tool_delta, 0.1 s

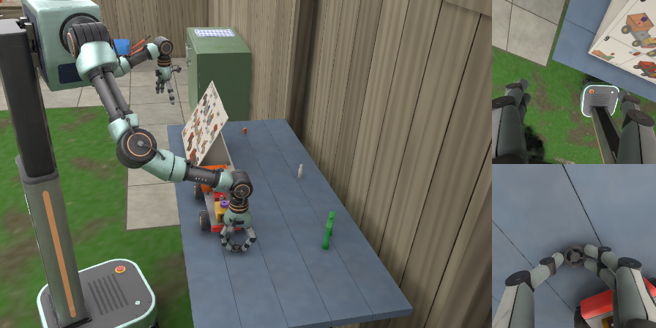R 8 953 1098, 0 100 0, -97 0 25, 30, tips 0 -24 145, 12 23 146, -12 23 147. L -344 788 1940, 0 100 0, 53 0 -85, 126, tips 0 75 145, 12 -74 147, -12 -74 147. Base. Camera 1778, 2 51 86, 100 -4 0

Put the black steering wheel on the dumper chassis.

R500500501500500500483t500509497i500495498m500494498 L500500500 B500500500
